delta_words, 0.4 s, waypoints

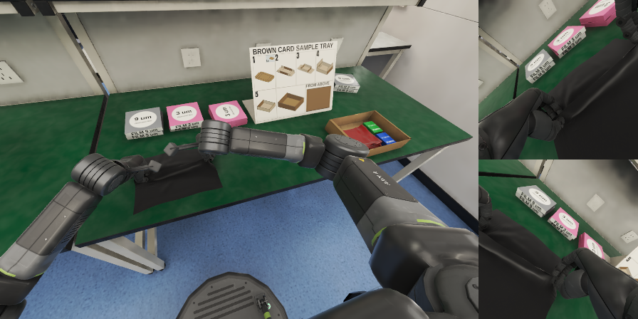R -92 482 386, -1 100 1, -33 -2 94, 0, tips 16 46 122, 21 59 125, 5 55 124, -13 53 122, -28 55 109. L -292 522 320, 0 100 2, 25 2 -97, 0, tips 17 -46 120, 22 -60 124, 3 -60 124, -12 -58 122, -28 -60 109. Base. Head -17 43. Camera 535, 4 78 62, 100 -5 0

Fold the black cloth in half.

R right 0 tipaway 0t503523488i499483493m500496498r500501500l500500500 L up 5 near 1 cw 1t502481490i499514495m500505498r500501500l500501500 B500500500 E500500
